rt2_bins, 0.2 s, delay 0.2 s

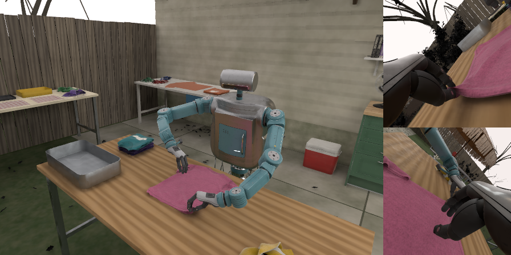R 547 -55 899, 11 31 -94, 30 90 33, 31, tips 15 24 125, 21 70 125, 4 70 126. L 698 144 839, 29 -49 -82, -42 71 -57, 0, tips 16 -42 123, 22 -55 125, 4 -54 124. Base. Camera 1425 732 1576, -72 -60 -34, -65 76 2

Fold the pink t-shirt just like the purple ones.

0 107 150 127 123 129 136 172 128 128 128 128 128 128 128 128 128 128 128 128 128 128 128 255 128 128 128 128 128 128 128 128 128 128 128 128
